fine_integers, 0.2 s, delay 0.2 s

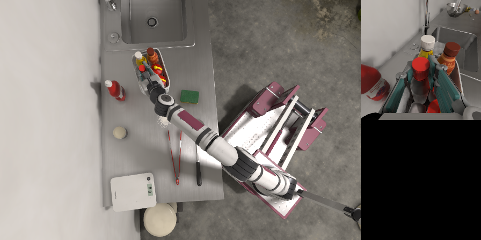R 351 -826 210, -28 -84 -46, -95 31 1, 28. Camera 497 -463 1128, -9 -9 -99, -66 75 -1
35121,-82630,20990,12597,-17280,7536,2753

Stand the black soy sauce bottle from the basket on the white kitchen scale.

35174,-82663,25371,12569,-17298,7590,0
